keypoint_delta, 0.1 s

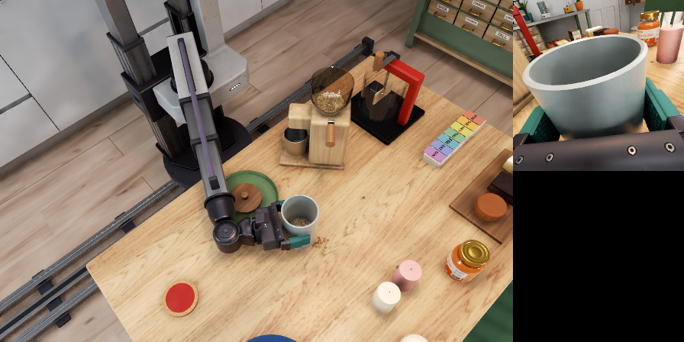R 39 881 428, 98 0 19, 19 0 -98, 90. Camera 954, -7 83 55, 100 8 0

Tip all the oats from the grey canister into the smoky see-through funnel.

R499483500502500490498500509
